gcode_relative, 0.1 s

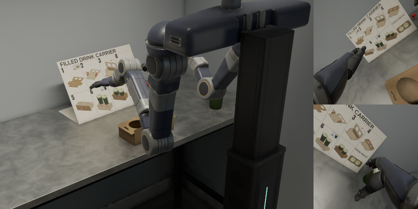R 646 -194 1026, 8 1 -100, 100 5 8, 96, tips 15 -12 123, 21 106 124, 4 107 125, -13 106 122, -28 103 103. L 519 143 1030, 18 1 -98, -98 -4 -18, 28, tips 56 -104 74, 27 -143 97, 4 -150 106, -17 -145 97, -40 -123 86. Base. Camera -811 948 1727, 71 -56 -42, -62 -79 -1

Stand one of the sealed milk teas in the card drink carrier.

T1 G91 G1 X15.3 Y-16.7 Z-1.5 A-0.1 B-0.9 C0.1 S96.0
T2 G91 G1 X-1.9 Y23.0 Z5.4
